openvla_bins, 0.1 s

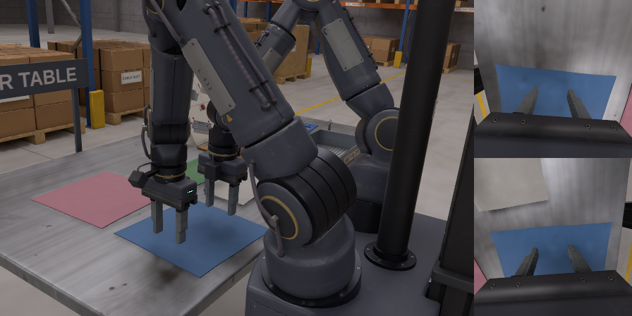R -38 111 1047, -5 94 33, 80 24 -55, 56. L -139 152 917, -5 94 33, -80 -23 55, 55. Base. Camera 491, 5 -94 -33

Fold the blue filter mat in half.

128 133 129 128 128 128 130 128 132 129 128 128 128 127 128 128 128
